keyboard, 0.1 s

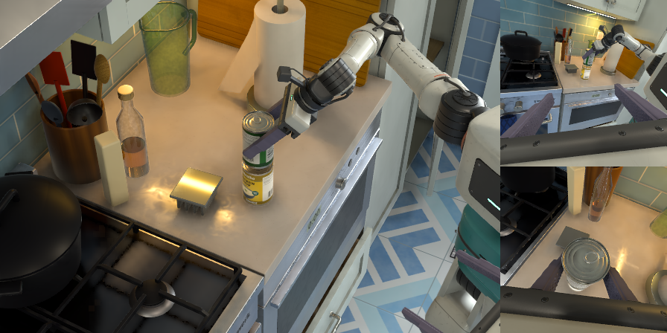R 0 1228 1333, -65 75 10, 15 -1 99, 68. L 313 1141 869, -56 28 78, 71 -33 63, 128. Camera 1399, 0 70 71, 100 0 0

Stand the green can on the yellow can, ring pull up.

R> f2 x10
